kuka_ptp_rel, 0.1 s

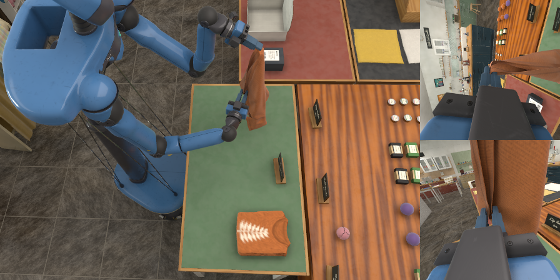R joints -10 12 89 82 -63 -77, 572 70 351, 31 95 -3, 95 -31 0, 14. L joints -15 46 128 0 -112 -90, 614 76 662, 85 -23 -47, -45 12 -88, 4. Torso joints 819. Base. Camera 508 -812 1699, -6 43 -90, 100 3 -5

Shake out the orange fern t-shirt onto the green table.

R: PTP_REL {A1 -0.02, A2 0.03, A3 -0.06, A4 0.00, A5 0.01, A6 -0.01}
L: GRIP(6.3)
